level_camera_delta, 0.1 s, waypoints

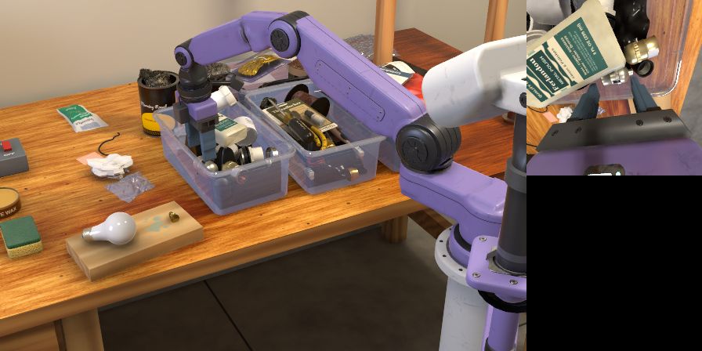R -144 752 1418, 4 100 9, 51 6 -86, 57. Camera 876, -1 50 86, 100 2 0

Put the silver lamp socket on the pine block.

R500510500499499500500
